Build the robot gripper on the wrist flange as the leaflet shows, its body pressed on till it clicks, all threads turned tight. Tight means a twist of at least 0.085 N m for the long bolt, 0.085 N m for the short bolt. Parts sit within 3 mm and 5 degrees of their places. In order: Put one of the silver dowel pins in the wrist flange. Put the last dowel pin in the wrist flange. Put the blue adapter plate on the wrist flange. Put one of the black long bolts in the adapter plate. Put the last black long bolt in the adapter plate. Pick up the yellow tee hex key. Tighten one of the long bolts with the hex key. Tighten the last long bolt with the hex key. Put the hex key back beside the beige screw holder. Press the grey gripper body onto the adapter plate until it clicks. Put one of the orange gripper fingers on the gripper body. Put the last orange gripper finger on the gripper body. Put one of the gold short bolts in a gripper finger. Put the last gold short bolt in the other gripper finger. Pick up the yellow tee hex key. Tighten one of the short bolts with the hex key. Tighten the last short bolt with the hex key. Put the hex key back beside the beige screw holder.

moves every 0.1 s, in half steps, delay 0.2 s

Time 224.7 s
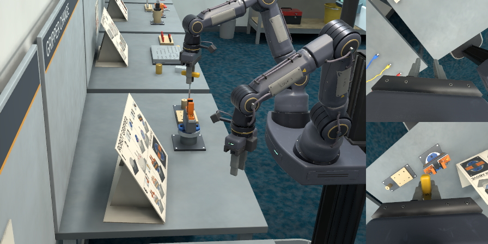C525 R520665689500600500465500407017e589584719 L555680548500600501559499581032e619583569

R504502501500618500500
R504502501499622502500
R503502500500620500500
R503502500498620499500
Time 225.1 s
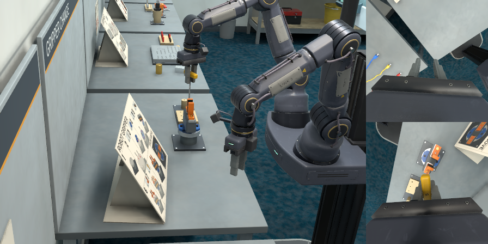C525 R520665689500600500413500451017e590583717 L555680548500600501559499581032e619583569

R503502500498622499500
R503502500499622502500
R504504498500622500500e503494471
R503504500498620499500
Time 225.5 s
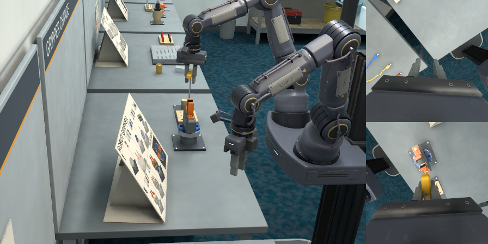C525 R520665689500600500403500525017e591582714 L555680548500600501559499581032e619583569

R501504498498620499500
R501504498497620500500
R503504500499620502500
R501504498499622502500
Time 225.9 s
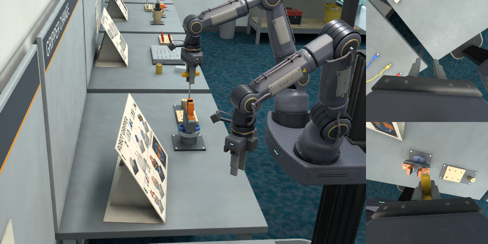C525 R520665689500600500469500595017e592581709 L555680548500600501559499581032e619583569

R501504498498622499500
R501504498497622500500
R501504498499622502500e504500461
R501504498499620502500
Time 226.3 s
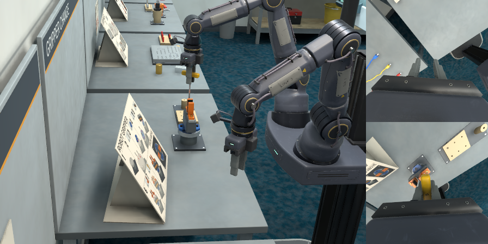C525 R520665689500600500554500584017e592581704 L555680548500600501559499581032e619583569

R500504500497624500500
R500504500497622500500
R500504500499622502500
R503504500500622500500
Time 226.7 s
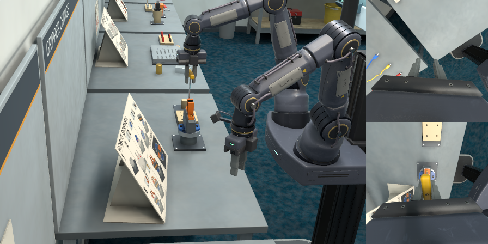C525 R520665689500600500599500511017e593580696 L555680548500600501559499581032e619583569

R502504501499622502500
R502502501499610502500
R502496501500564500500
R503490500500504500500
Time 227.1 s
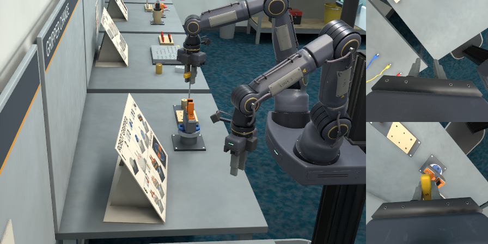C525 R520665689500600500571500430017e594581688 L555680548500600501559499581032e619583569

R503488500499446502500
R503494500499406502500
R503498503500388500500
R502498501500384500500
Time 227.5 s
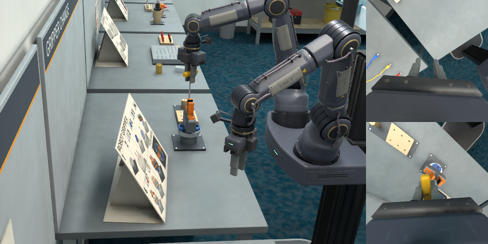C525 R520664689500600500578500438017e595581687 L555680548500600501559499581032e619583570

R502498501500386500500e495498530
R503498503500384500500
R503500503500384500500
R502500501500386500500
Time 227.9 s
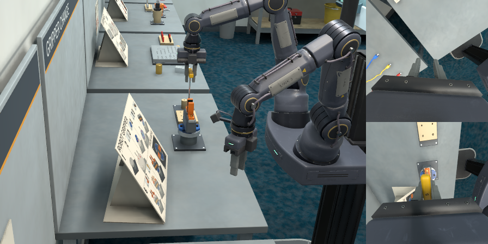C525 R520664689500600500598500520017e594580696 L555680548500600501559499581032e619583570

R503498500500384500500
R504498501500384500500
R503498503500384500500
R503498503500386500500
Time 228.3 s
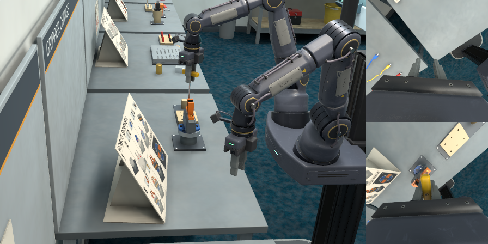C525 R520664689500600500549500587017e593580703 L555680548500600501559499581032e619583569

R502498501500384500500
R503500503500386500500
R503500503500384500500
R502498501500386500500
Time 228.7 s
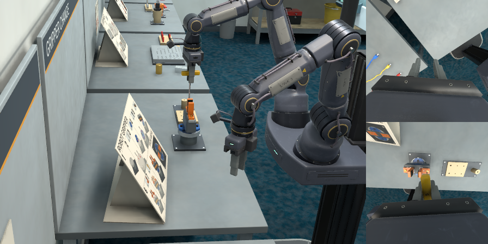C525 R520664689500600500465500594017e592581708 L555680548500600501559499581032e619583569

R502498501500384500500e497504513
R502498501499384502500
R502498501499386502500
R502498501502386501500
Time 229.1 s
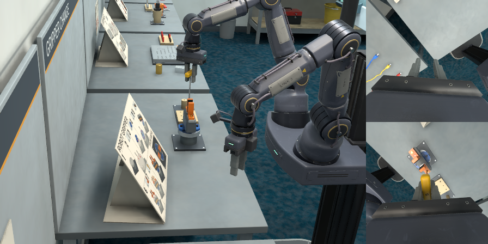C525 R520664689500600500406500534017e591582712 L555680548500600501559499581032e619583569

R502500501502386501500
R502500501500386500500
R502498501500386500500
R502500501500392500500
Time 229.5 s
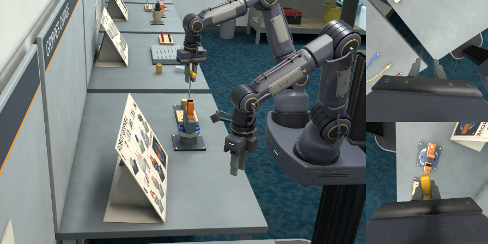C525 R520664689500600500413500451017e590583716 L555680548500600501559499581032e619583570

R502506501500434500500
R502512501500478500500
hold
R503504500499500502500
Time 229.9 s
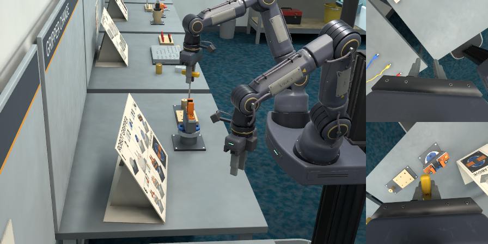C525 R520665689500600500457500410017e589584719 L555680548500600501559499581032e619583570

hold
hold
R502504501498550499500
R502504501498600499500
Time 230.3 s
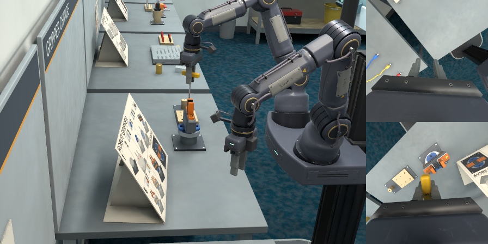C525 R520665689500600500458500409017e589584719 L555680548500600501559499581032e619583569

R503504500500618500500e505492475
R503504500500618500500
R503504500500622500500
R503504500499624502500
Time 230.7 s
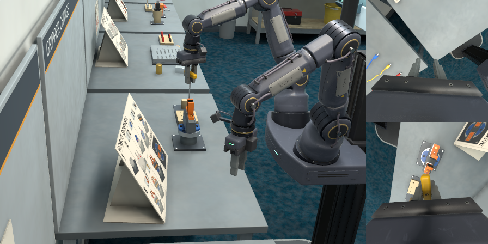C525 R520665689500600500411500455017e590583717 L555680548500600501559499581032e619583569

R503504500499622502500
R503504500497620500500
R503504500498622499500
R503504497498624499500
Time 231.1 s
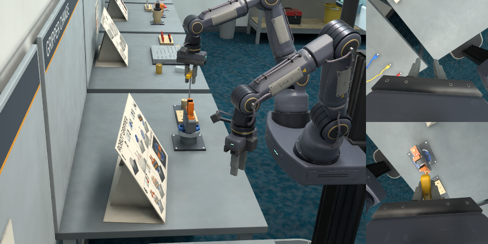C525 R520666689500600500409499542017e591582713 L555680548500600501559499581032e619583569

R503504497500622500500
R501504498499620502500e505496470
R503504500497620500500
R501504498497622500500
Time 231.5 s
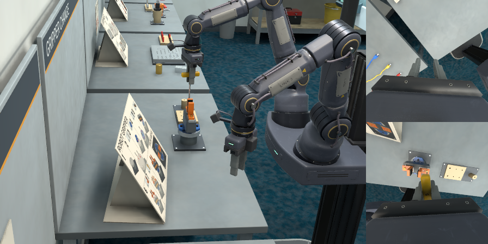C525 R520666689500600501475499597017e592581708 L555680548500600501559499581032e619583569

R501504498497622500500
R501504498499624502500
R501504498499624502500
R500504500497620500500
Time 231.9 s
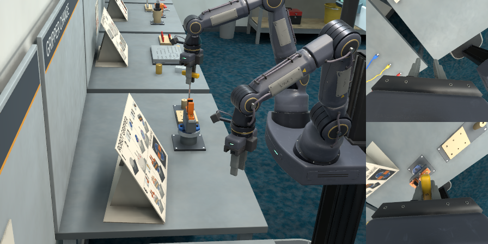C525 R520666689500600500560500580017e593581703 L555680548500600501559499581032e619583569

R500504500497620500500e499502457
R500504500499622502500
R501504498500620500500
R502504501499620502500
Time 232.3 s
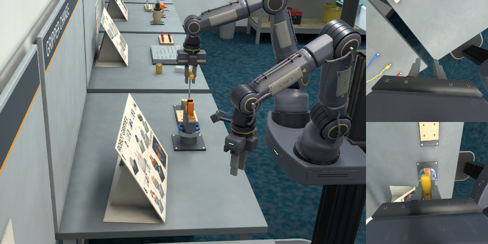C525 R520666689500600500599500514017e593581695 L555680548500600501559499581032e619583569

R502504501499624502500
R502502501499612502500
R503496500500560500500
R503488500500504500500
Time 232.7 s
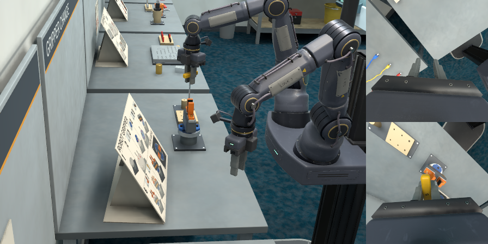C525 R520666689500600500566500425017e594582686 L555680548500600501559499581032e619583569

R503486500499446502500
R502492501499406502500
R502498504500388500500
R502498501500384500500
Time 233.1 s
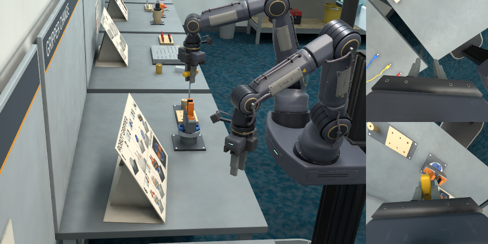C525 R520664689500600500567500426017e595581685 L555680547500600501559499581032e619583569

R503498500500386500500
R504498501500384500500
R503498503500388500500
R502498501500386500500
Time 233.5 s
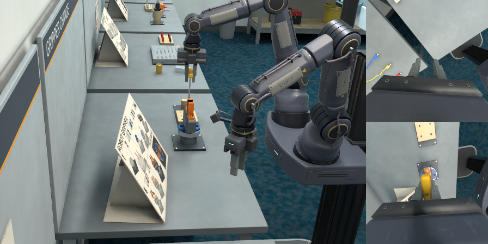C525 R520664689500600500599500513017e594580695 L555680548500600501559499581032e619583569

R503500500500386500500
R504500501500384500500e496502520
R503498503500386500500
R502498501500386500500
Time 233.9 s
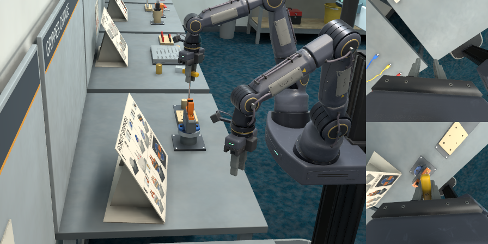C525 R520664689500600500555500584017e593580702 L555680548500600501559499581032e619582569

R502498501500384500500
R503500503500384500500
R503498503500384500500
R503498503500386500500
